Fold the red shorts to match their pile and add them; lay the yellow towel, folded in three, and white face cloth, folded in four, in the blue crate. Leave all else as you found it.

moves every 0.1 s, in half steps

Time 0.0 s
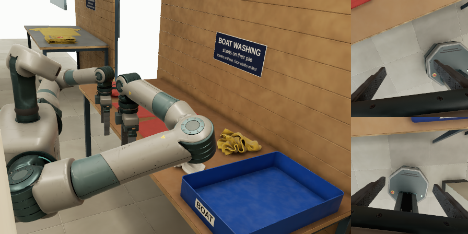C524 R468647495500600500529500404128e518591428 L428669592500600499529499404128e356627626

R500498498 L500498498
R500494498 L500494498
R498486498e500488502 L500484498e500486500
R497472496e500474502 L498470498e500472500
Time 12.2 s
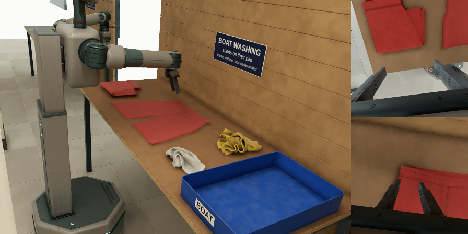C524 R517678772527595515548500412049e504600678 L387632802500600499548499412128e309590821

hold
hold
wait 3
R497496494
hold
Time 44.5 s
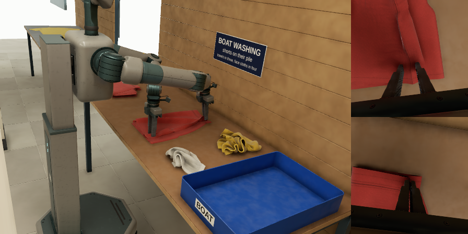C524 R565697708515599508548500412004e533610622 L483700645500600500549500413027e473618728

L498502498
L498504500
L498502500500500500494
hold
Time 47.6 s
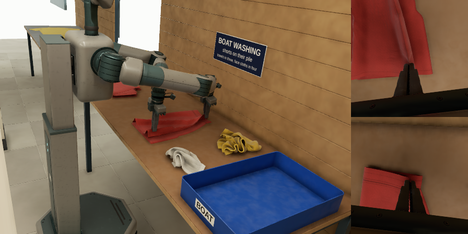C524 R565694707506596527547521414004e538611608 L486690639494599511548513413002e481610715

R500494498514500510500 L509492480507500503500
R498496498516498509500 L509494480507500505500
R500496498516500507500 L507498481509500504500
R497498496516500507500 L507502481509500504500
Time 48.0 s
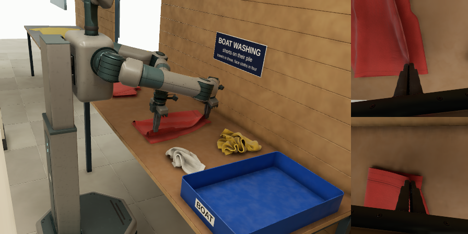C524 R566693707500593536546532417004e539614602 L488689635491598516547518414002e483609708

R499500496516500507500 L507504481509500503500
R499500496516500509500 L507506482507500503500
R500502498516500509500 L507508482507500503500
R499504496516500509500 L505510485507500503500
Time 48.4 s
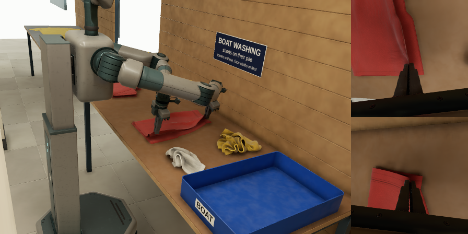C524 R566694706495589545544542421004e540618597 L490691632489597521547523415002e485610701

R498504498516500507500 L505512485507500503500
R499504496516500507500 L506514487507500503500
R500506498516500507500 L504518489507500503500
R500508498514500508500 L503520491507500503500
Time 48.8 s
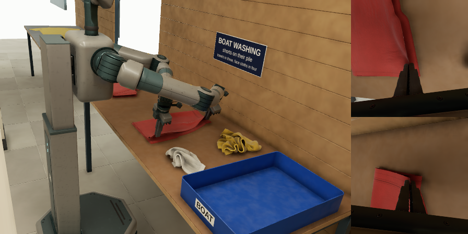C524 R566695705491584553542552425004e539622592 L491694629487596525546528416002e485611694

R498508498512500508500 L501520494
R498506498511500506500 L501518494502500502500
R498506498 L500514498
R498502498504500501500
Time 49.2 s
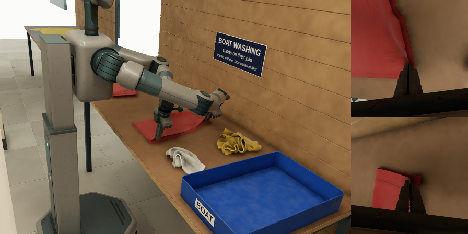C524 R567697705488580559539558429004e538626590 L492697628485595527546531417002e485614691

hold
hold
hold
hold
L498498498502500500500
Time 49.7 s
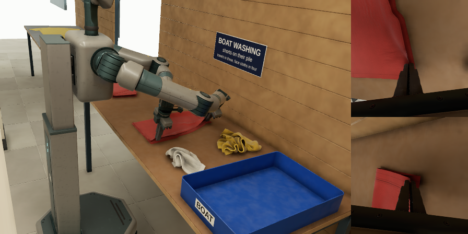C524 R567697705487580559539559429004e538627589 L492698628486595527546531417002e485614691

R496498503
hold
hold
R496498501
hold
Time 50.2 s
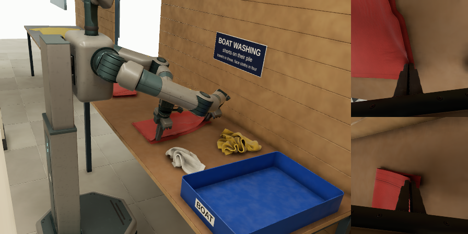C524 R567697705487580559539559429004e538627590 L492698628486595528546531417002e485614690

hold
hold
R496496501500500500510 L498498500500500500512
hold
hold
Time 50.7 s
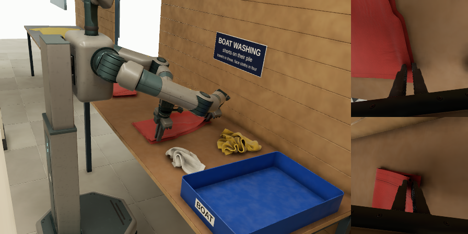C524 R567697705487580559539559429014e538627590 L492698628486595528546531417014e485614690

R498498500
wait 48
R501488494498500498507 L498490498498500500507e502490502
R505474483495500497500 L501472494496500501500
R509452470489504498515 L504450497492504499517
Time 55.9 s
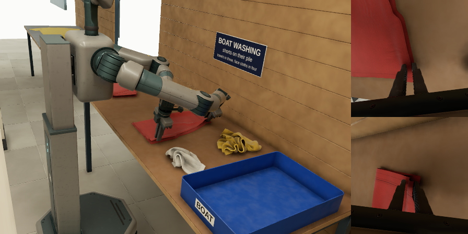C524 R567695704488580558540558429021e539626589 L492696628485595527546531417014e486612691

R505432459482512499500 L506432511485514497500
R497422452474520501510 L505428530481522495509
R485424450470522501500 L505432548481526495500
R477438451472524503503e518430487 L502444557483528497504
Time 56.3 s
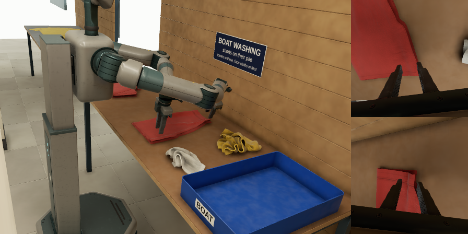C524 R567683696493588548532547418040e543614584 L493684632490598518537521409040e485605702

R473452454479528506500 L503456560486532499500
R471466454481532507504 L499466561490534500504
R472472456483532509500 L497470564492536499500
R468472459485532509503 L494472568494536499503
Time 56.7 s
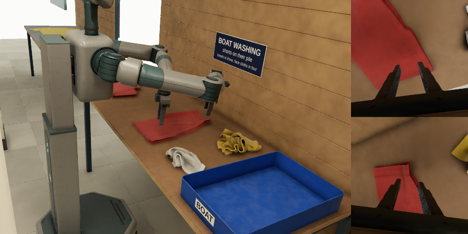C524 R563676688498593537514537408047e545605580 L494677642494599512517513402048e482600717

R468476459485532507500 L493474574494536499500
R464478460485534507504 L491476577492536499504
R464480460483534507500 L490478577492536499500
R464482460483534507504 L490480577492534499503
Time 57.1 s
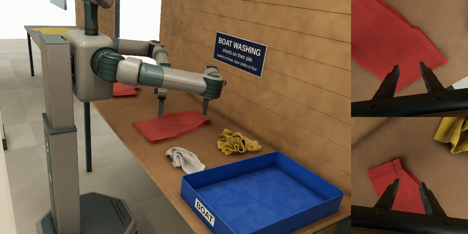C524 R557672680501596529492529405054e546600577 L493673656497600508494508400055e475597732

R463484462483532507500 L491482577494534499500
R461488462485532509503 L491484577494534499504
R459488465485532509500 L493488574494536499500
R459490467485534509504 L495490572492536499504e441490570
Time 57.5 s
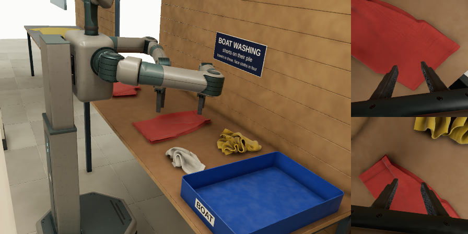C524 R551670673501598520471519406061e546597575 L492670670499600504473503404062e465595747

R458492469485534507500 L496494570492536499500e442492563
R458496469487534506500 L500496567494536499500e445494557
R456498469489534504500 L501498563498536500500e454496547
R458498469491536504503 L505496560500536500503e460494538
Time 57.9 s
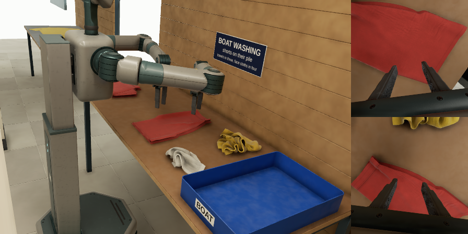C524 R543669668500599511451510413065e546595575 L492670682499600499452499412066e455593758

R458498469492536501500 L504498556500536500500e463494533
R458498469492536501500 L506498556500536500500e467492528
R456498469492536503500e500496500 L506500556500536500500
R456498471492536503504 L508500555502538500504
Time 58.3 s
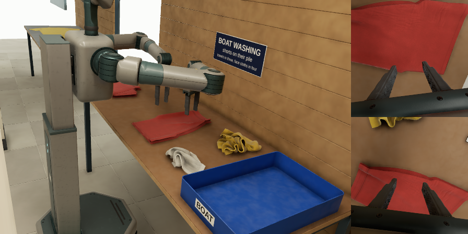C524 R536669662501600506433506426068e546595574 L494670692499600499433499426069e449592764

R456498471492536503500 L508500555502538498500
R457500473494534501500 L509498551502536498500
R459498475494532501500 L510498545500532500500
R464498478494528501503 L509498537500526500500
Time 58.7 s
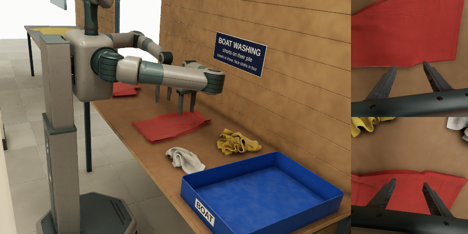C524 R528669658501600502418502443072e546595574 L496670702500600500418499443073e443591768

R471498483496522503500 L507498529500522500500
R480500489496514503500 L504498520500514500503
R489498494
R495498497
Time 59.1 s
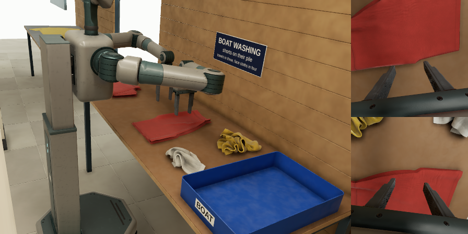C524 R525669656500600500413500452075e546595574 L497670706499600499413499452076e441590769

hold
hold
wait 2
R496514501 L500514498
R496534503 L500534498
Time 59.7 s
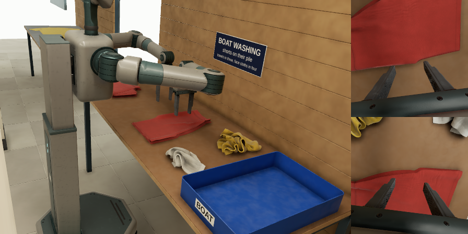C524 R524671656500600500413500452075e546595574 L497671706499600499413499451076e441591769

R495558505 L498558498502502498500
R496574509 L498572500
R494584509502502500500 L498582500
R492584510e493548516 L498584500
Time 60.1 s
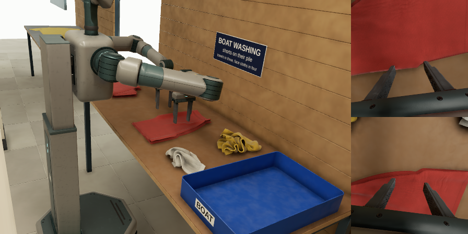C524 R524684657500600500412500452075e545603576 L497685706500600500412500452076e442598768

R491580508 L498578498
R495570507 L498570498e504536491
R495556505 L498554498e504528491
R497540505 L498540498
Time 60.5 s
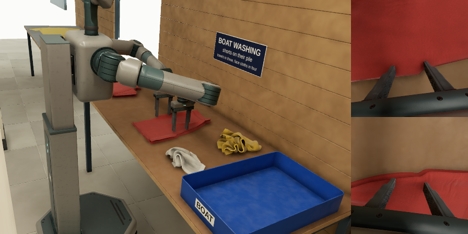C524 R523697659500600500412500452075e544610578 L497697706500600500412500452076e442606767

R496524503 L498522500
hold
L498500498500500498497
L498498498500500500496
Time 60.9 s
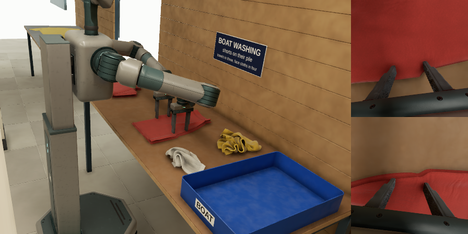C524 R523699659500600500412500452075e544612578 L497699706500600500412500452072e442608767

hold
L500498498502500500503
hold
hold
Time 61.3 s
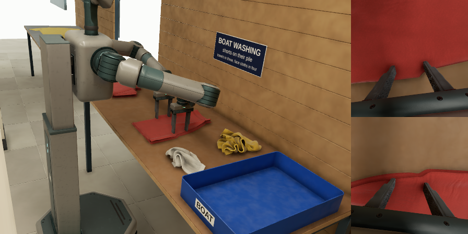C524 R523699659500600500412500452075e544612578 L497699706500600501412501452075e442608766

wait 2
R498502500 L498502500
R498506500 L498506500
R498510498 L498510500
R498510498 L498508500
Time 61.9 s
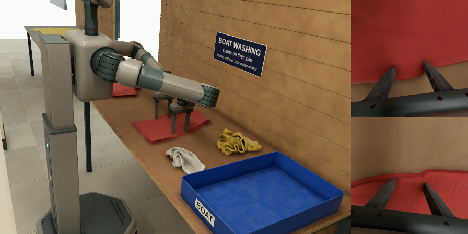C524 R523700659500600500412500452075e543613579 L497700706500600501412501452075e442608766

R498510498 L498508498
R498510498 L498508498
R498510498
hold
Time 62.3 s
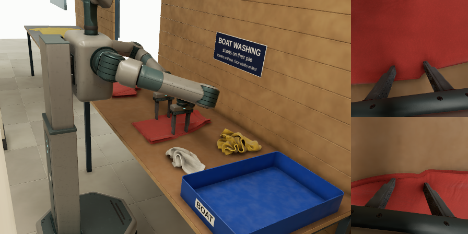C524 R523701659500600500412500452075e543613579 L497701706501600501412501452074e442609766

L500508500
R498508498500500498492 L500508500498500500493
hold
L498506500
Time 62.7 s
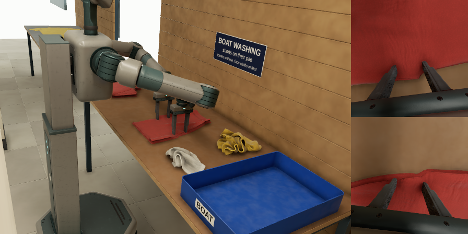C524 R523701659500600500412500452067e543614579 L497701706501600500412501452068e442609766

R500506498
R500506498500500500492 L498508500500500500492
hold
R500508498500500500493 L496506499500500500493
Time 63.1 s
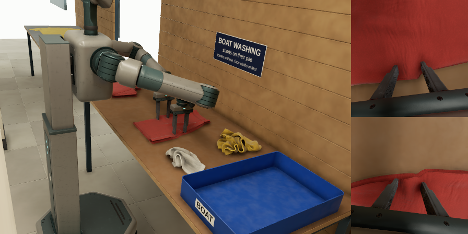C524 R523701659500600500412500452060e543614579 L497701706501600500412501452060e442609766

hold
R500506498500500498493 L496508501500500502493
hold
R500508498500500500492 L498508500500498502492
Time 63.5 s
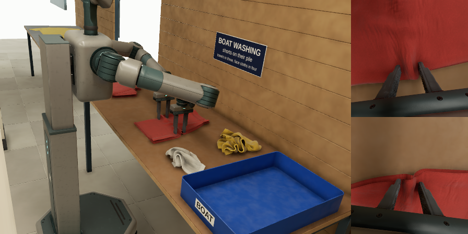C524 R523701659500600500412500452047e543614579 L497701706501600500412501453047e442609766

R500508498500500500500
R500508498500500500493 L496506501500500500493
R500506498
R500506498500500498492 L496508501500500500492
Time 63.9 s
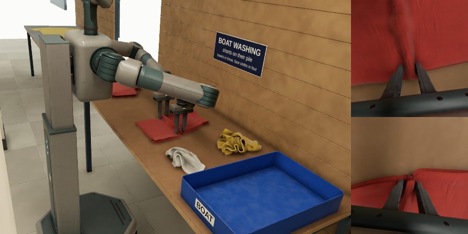C524 R523701659500600500412500452033e543614579 L497701706501600500412501452033e442609766

R500508498
R500508498500500500492 L496508501500500502492
hold
R500506498500500500492 L498508500500500502492
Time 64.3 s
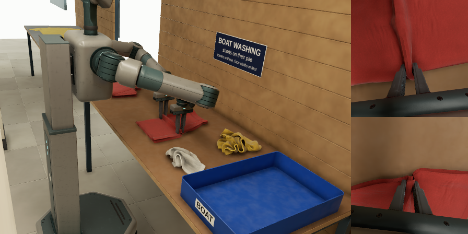C524 R523701659500600500412500452019e543614579 L497701706501600500412501453019e442609766

hold
R498508498500500498493 L498508500500498500493
hold
R500508498500500500494 L498508500500500500494
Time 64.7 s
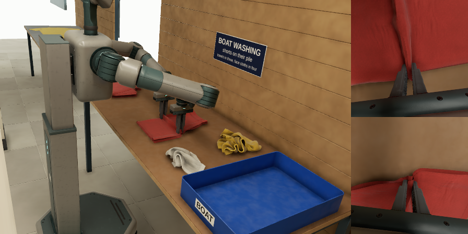C524 R523701659501600500412501452013e543614579 L497701706501600500412501452012e442609766

R500508498500500500494 L498506500500500500494
R500508498500500500494 L498508500500500500494
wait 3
L498506500
hold
hold
R499498496 L498496500
R499486496500500502500 L496486501
R499470496 L498470500500498502500
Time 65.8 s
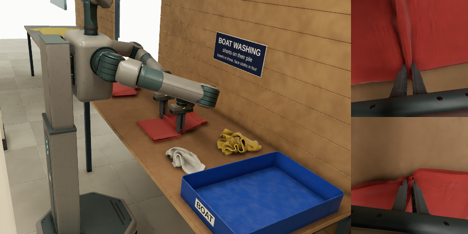C524 R523700659500600501412501452012e543613578 L497700706501600500412501452011e442609766

R497456496498500502500 L498454498
R497446496 L498446498
R498444498 L496446499
R498444500 L498446500
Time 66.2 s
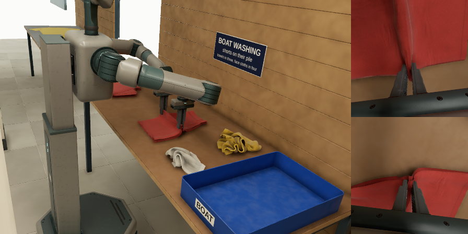C524 R523692659499600500412500452011e544608578 L497692706500600500413500451011e442604767

R498446498 L498446498
R500446498 L498446498
R500446498 L498446498
R500446498 L498446500
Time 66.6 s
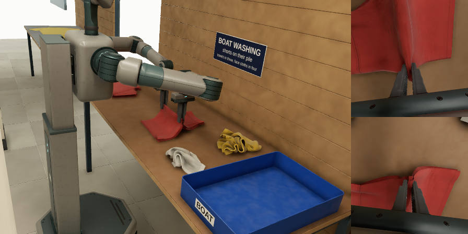C524 R523682659500600500412500452011e545603577 L497682706500600500413500452011e442599768

R498446498 L498446500
R498446498 L498446500e502462502
R500446498e504466501 L498446498e498464502
R500446498 L498446498
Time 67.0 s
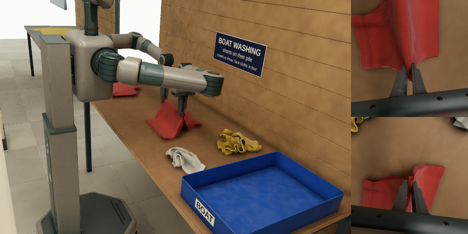C524 R523673659499600500412500452011e546598577 L497673706500600500413500452011e441592769

R500444498 L498446498
R498446498 L498446498
R498446498 L498446500
R498446498 L498446500
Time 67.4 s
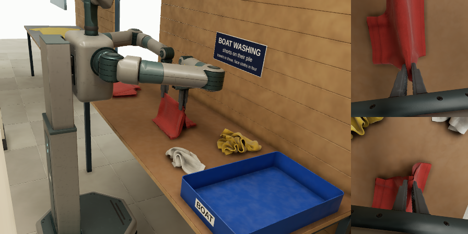C524 R523663659499600500412499452011e546592577 L497663706500600500413500452011e441587769

R500446498 L498446500
R498446498 L498446498
R498446498 L498446498
R498446498 L498444498
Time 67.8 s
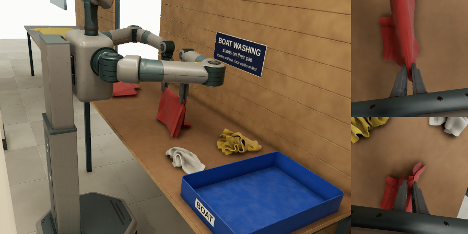C524 R523654658499600500412499452011e546586577 L497654706500600500413500452011e441582769

R500446500 L496446499e498464498
R500444500 L498444500
R498446498 L498444500
R498444498 L498444498
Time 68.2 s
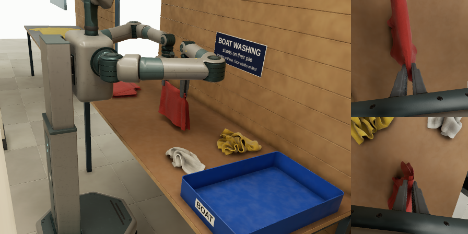C524 R523644659499600500412500452011e546581577 L497644706500600500413500451011e440575769

R498446498 L498446498
R500446498e496464503 L498446498
R498446498 L498446500
R498448498 L498448500
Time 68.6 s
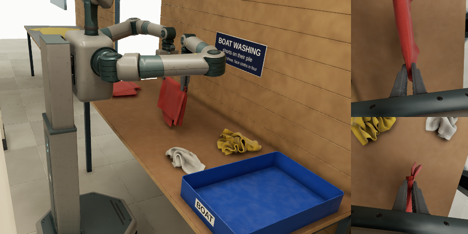C524 R523634659499600500412499452011e546574577 L497635706500600500412500452011e439570769

R498454498 L498454500
R500462498 L498464498
R500472498 L498472498
R498484498 L498482498
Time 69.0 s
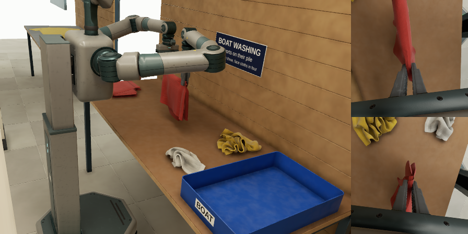C524 R523628659499600500412499452011e545571577 L497628706500600500412500452011e439566768

R498492498
hold
hold
hold
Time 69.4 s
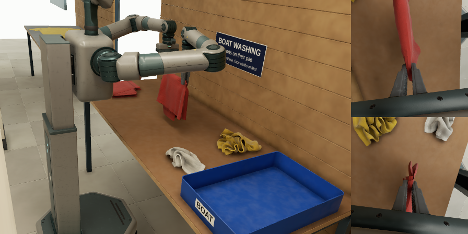C524 R523627659499600500412499452011e545570577 L497627706500600500412500452011e439566768

hold
R499498496
hold
hold
